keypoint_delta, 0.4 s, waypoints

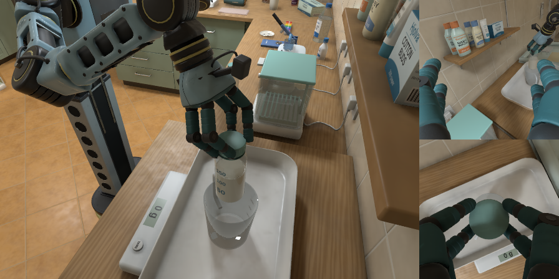R 33 292 311, 39 86 -33, -65 0 -76, 30, tips 19 -23 130, 19 23 131, -19 24 131, -19 -24 130. L 56 96 839, 43 7 -90, -89 22 -40, 112, tips 19 66 131, 19 -66 131, -19 -66 131, -19 66 131. Camera 604, 0 68 74, 100 0 0

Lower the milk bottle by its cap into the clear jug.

R506573492484505495503505518t499513496i501479492m501479492r501521493 L500500500500500500500500500
